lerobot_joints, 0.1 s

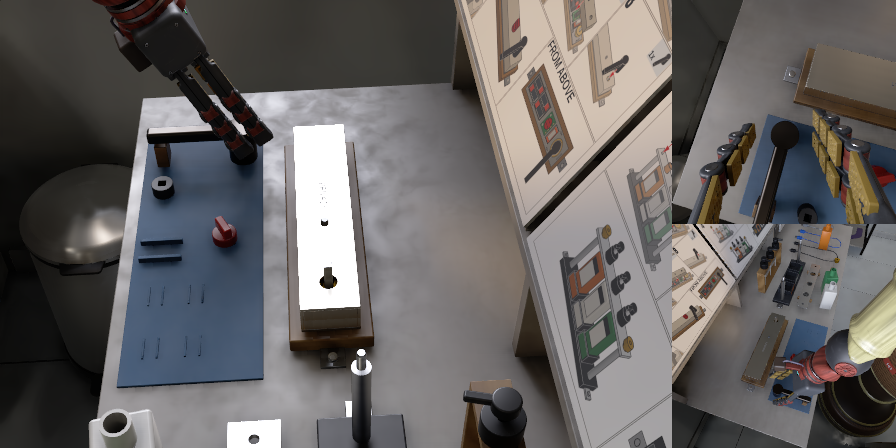R joints -1 32 15 117 42 -11 154, 610 -26 60, 41 -12 -91, -29 -96 0, 64. Torso joints 259. Camera 219 -725 707, 42 56 -72, 79 -62 -2
{"j1.pos": -0.9, "j2.pos": 31.7, "j3.pos": 15.3, "j4.pos": 117.1, "j5.pos": 42.3, "j6.pos": -11.1, "j7.pos": 154.4, "grip.pos": 48, "t1.pos": 258.9}

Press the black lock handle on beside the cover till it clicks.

{"j1.pos": -0.9, "j2.pos": 31.9, "j3.pos": 18.7, "j4.pos": 114.7, "j5.pos": 37.9, "j6.pos": -12.2, "j7.pos": 158.9, "grip.pos": 34, "t1.pos": 258.9}
